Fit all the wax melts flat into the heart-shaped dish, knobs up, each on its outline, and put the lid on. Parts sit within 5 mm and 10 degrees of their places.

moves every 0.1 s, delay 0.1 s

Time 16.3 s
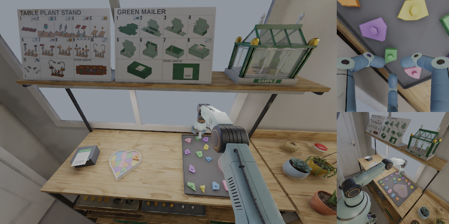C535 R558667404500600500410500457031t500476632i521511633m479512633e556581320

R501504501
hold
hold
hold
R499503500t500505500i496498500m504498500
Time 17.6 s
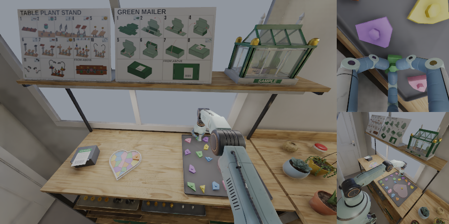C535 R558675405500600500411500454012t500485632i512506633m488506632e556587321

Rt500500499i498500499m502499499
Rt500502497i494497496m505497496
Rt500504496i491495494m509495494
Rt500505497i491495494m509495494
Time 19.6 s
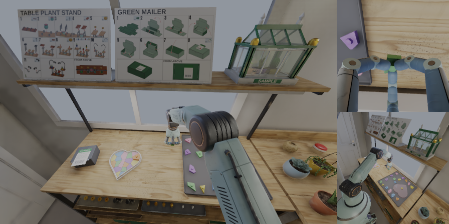C535 R499659375500600501421500561009t500486631i511506632m489505632e527554304

R436500469500536501500
R435500469500536501500
R436500469499536501500
R436500469500536500500
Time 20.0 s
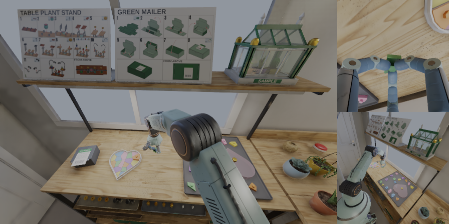C535 R470659361500600500464500593009t500486631i511506632m489505632e513554298

R436500470500536500500
R437501470500535501500
R439505471500534501500
R444509474500532501500
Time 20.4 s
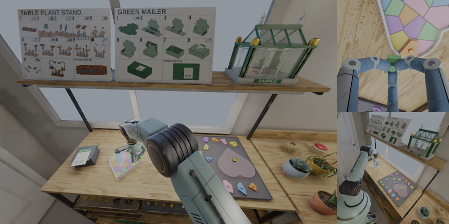C535 R443660348501600500516500599009t500486631i511506632m489505632e498560292

R454515478500526501500
R468519485500518501500
R483516492500510500500
R493510497500504500500
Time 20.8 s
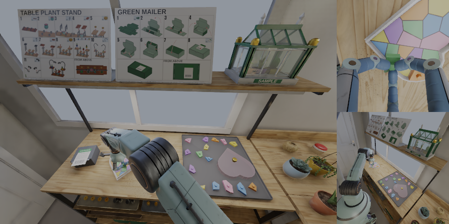C535 R428666340501600500544500590008t500486632i510506631m490506631e489569289

R499504500
R500501500500500501500
hold
Rt500506496i494495495
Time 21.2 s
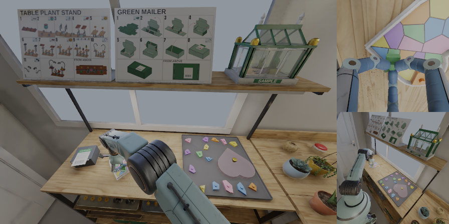C535 R427667340500600500544500590008t500486632i510506631m490506631e489570289

R501501500
R501503500500501500500
R501504500500503500500
R501505500500503500500
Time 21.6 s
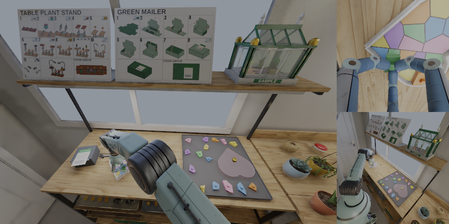C535 R428668340500600500546500589008t500486632i510506631m490506631e489570290

R501505500501503500500
R501505500
R500504500
R500505500
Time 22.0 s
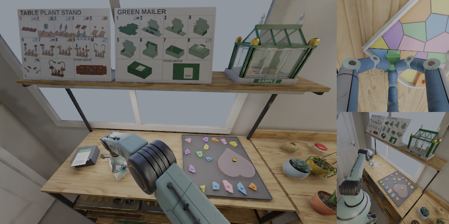C535 R428671340500600500549500587008t500486632i510506631m490506631e489571290

R500505500
R501505500
R501505500m506494495
R500505500
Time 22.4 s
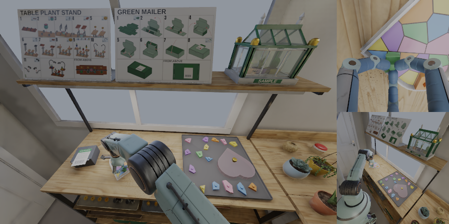C535 R428673340500600500548500587008t500486632i511506631m491506631e489572290

R500505500
hold
hold
Rt500505497i496496498m504496497
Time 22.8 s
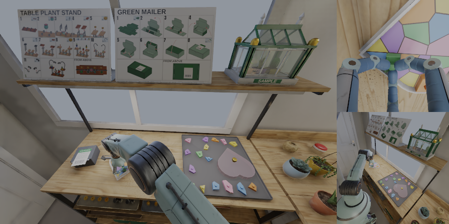C535 R428674340500600501548500587008t500486632i510505631m490505631e488572290

R500500500t500502499i498499499m502499499
Rt500499500i501501500m499501500
R500499500t500497500i503502500m497502500
R500496500t500495500i505503500m495502500
R501490500t500490500i509505501m490505501
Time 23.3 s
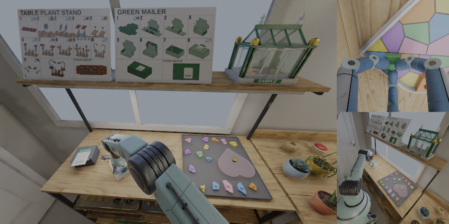C535 R428673340500600500548500587013t500483632i512507631m488507632e489572290

R505479502t500493500
R512471505499499500500i505503501
R527475510499497500500
R542484515500496500500
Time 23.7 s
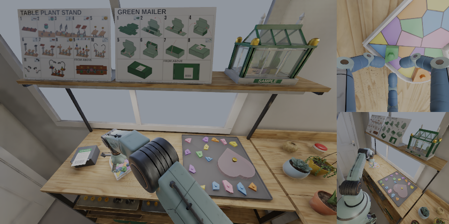C535 R432664342500600500547500588031t500476632i520511632m480511633e494563290

R554493519500495500500
R563498522500494499500
R566500523500494499500
R566500523500494500500
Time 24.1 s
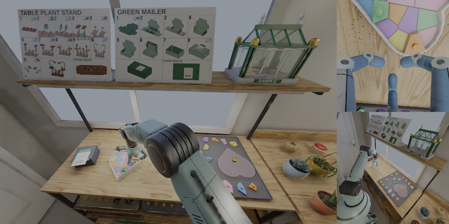C535 R457661351500600500540500592031t500476632i520511632m479512633e508553294

R566500523500494500500
R566500524500494499500
R566500524499495499500
R567500524499495499500
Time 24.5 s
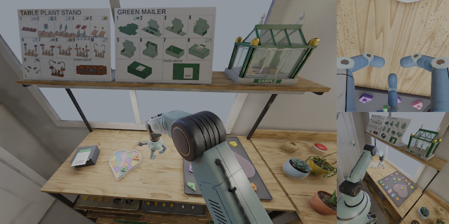C535 R486661362500600500532500595031t500476632i520511632m479512633e523549299

R566500524500494499500
R566500523501494500500
R566500523500494500500
R567500524500494499500
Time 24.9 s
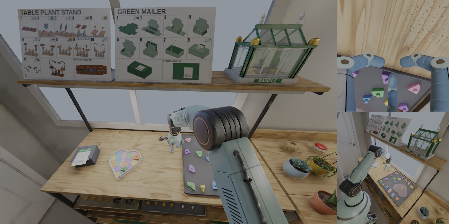C535 R515661372499600500523500597031t500476632i520511632m479512633e537549304

R567500524500494499500
R565500523500494499500
R566500523500494499500
R567500524501494500500
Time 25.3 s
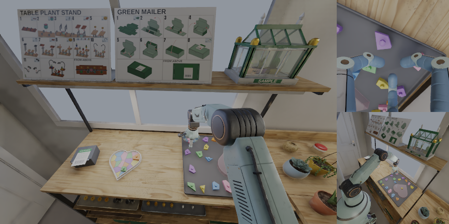C535 R544661383500600499514501599031t500476632i520511632m479512633e551555309

R566500524501494500500
R566501524500494499500
R563503523500495499500
R557505521500495499500
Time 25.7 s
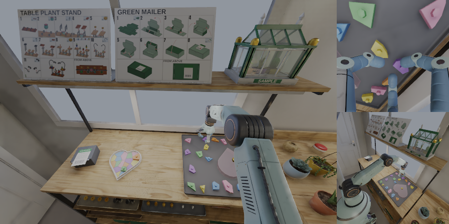C535 R573661394500600500505501600031t500476632i520511632m479512633e565567315

R547511516500496499500
R533516511501497500500
R518514507
R507509504
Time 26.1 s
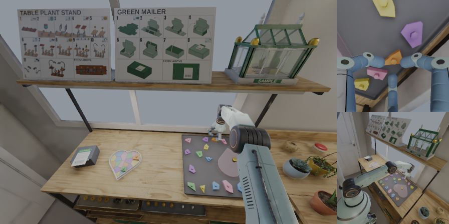C535 R591666400499600500499500600031t500476632i520511632m479512633e574583318

hold
R500501500500500499500
R500500500
hold
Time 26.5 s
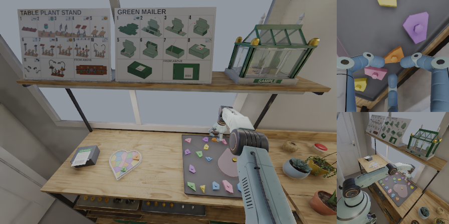C535 R592668401500600500499500600031t500476632i520511632m479512633e574584318

Rt500506500i496498500m505498500
R499503500
R497507500i496498500m505498500
R497511500t500503500i496498500m505497500
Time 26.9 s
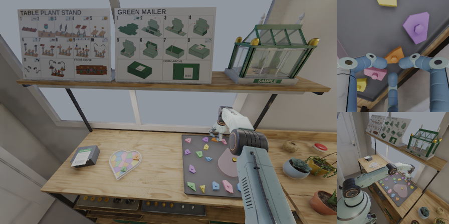C535 R592670401500600500499500600022t500481632i517510632m483510633e573585318

R498513500t500503500i496498500m504497500
R500512501t500503500i496498500m504497500
R500508501t500504500i496498500m505497500
R500505500t500504500i496498500m505497500
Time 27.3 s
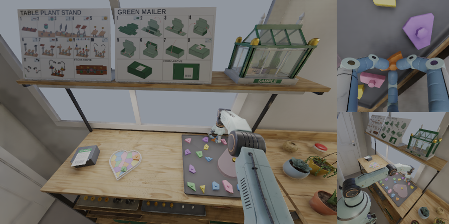C535 R591674401500600500499500600013t500485632i513507633m488507633e573588319

Rt500504500i496497500m502499500
Rt500501499i498499498m502499498
Rt500503497i495497495m506497495
Rt500505495i492495493m509495492
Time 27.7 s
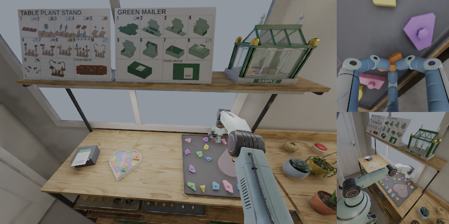C535 R591675401500600500499500600010t500486632i511507632m490506632e573588319

Rm509495494
Rt500505497m508495495
hold
R500499500
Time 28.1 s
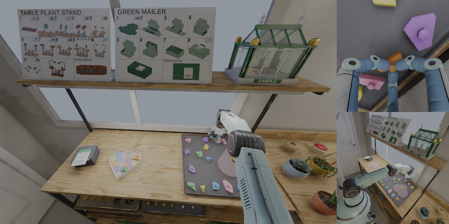C535 R591675401500600500499500600009t500486631i511506631m490505632e573588319

R500495500
R499489499
R494477498
R487467495500501500500
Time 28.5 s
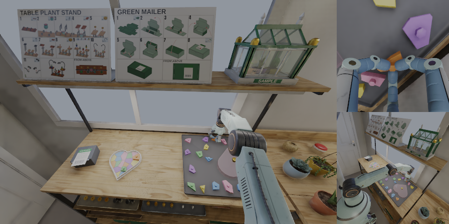C535 R590670400500600500499500600009t500486631i511506631m490505632e573583318

R472468490500503500500
R457477484500505500500
R444487480500506500500
R435495476499507500500
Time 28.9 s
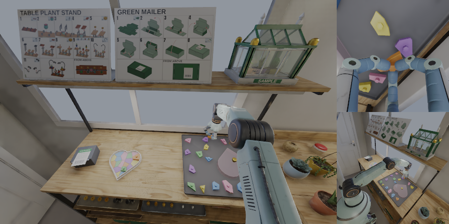C535 R573659394500600501506499600009t500486631i511506631m490505632e563564313

R432499475499508500500
R432500475500508501500
R431500475500508501500
R432500475500508500500
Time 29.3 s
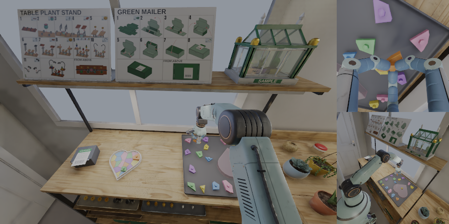C535 R543659383500600501518499598009t500486631i511506631m490505632e549552307

R431500475499507500500
R432500476499507501500
R432500476500508501500
R432500476500508501500
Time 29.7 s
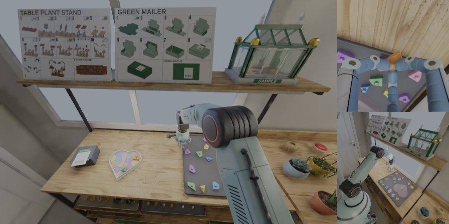C535 R513659371501600500529500596008t500486632i511506631m491505632e534547302

R431499475500508501500
R431500475500508501500
R432500475500508500500
R434500476500507500500
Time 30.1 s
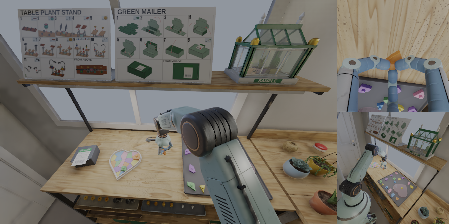C535 R483659360501600500541499591008t500486632i511506631m491505632e519548297

R436501477500507501500
R440504479500507501500
R452509483500505501500
R466512488500504501500
